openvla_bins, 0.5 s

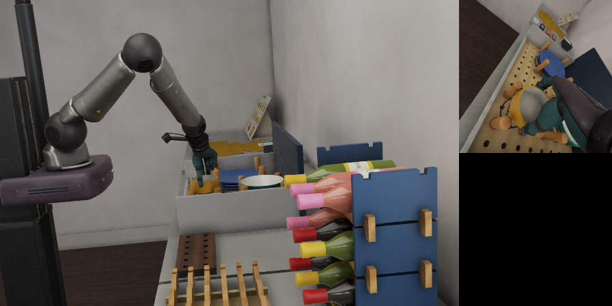R -90 91 1675, 11 98 19, 12 -20 97, 89, tips 14 -5 124, 24 99 125, 7 99 126, -10 43 55, -22 42 50. Base. Camera 556, -8 -98 -19

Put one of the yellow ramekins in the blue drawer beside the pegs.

131 166 136 128 128 128 196 129 127 128 128 129 128 128 128 128 128 128 128 128 128 128 128 128 128
